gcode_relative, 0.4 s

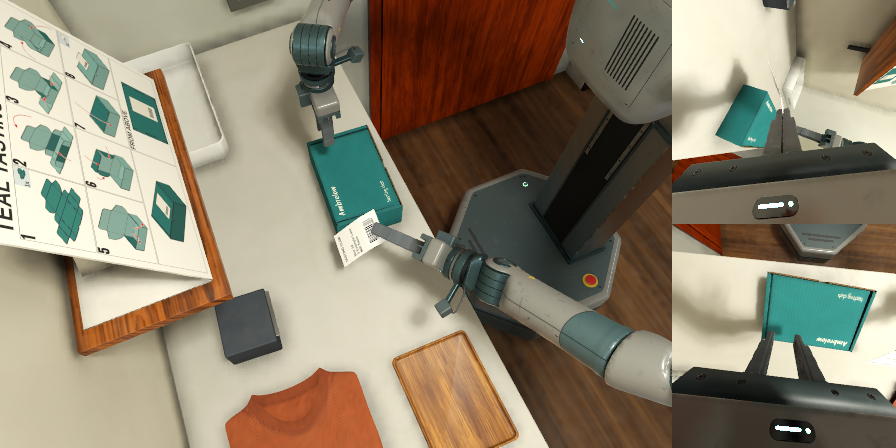R 632 -196 966, 0 0 -100, 6 100 0, 36. L 618 74 963, 51 -81 -30, 47 -3 88, 0. Base. Camera 805 488 1887, -11 -45 -89, -93 36 -7

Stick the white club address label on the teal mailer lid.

T1 G91 G1 X-0.4 Y0.2 Z0.3
T2 G91 G1 X-29.5 Y-92.7 Z-6.1 A-0.4 B-1.8 C-0.2 S0.4
